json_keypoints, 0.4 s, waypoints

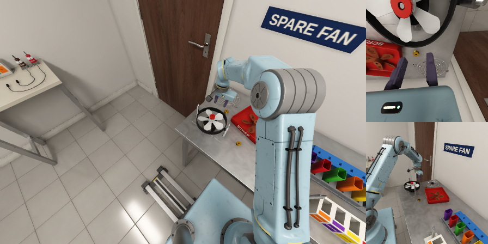R 479 427 137, -1 1 -100, -17 98 1, 42. Camera -7 232 660, 42 38 -83, 67 -74 0
{"arm": {"points": [480.0, 425.6, 256.5, 484.5, 396.1, 136.2, 473.8, 457.4, 136.8]}}

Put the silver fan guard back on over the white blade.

{"arm": {"points": [511.9, 425.0, 246.0, 536.7, 408.7, 125.6, 485.5, 444.2, 126.4]}}
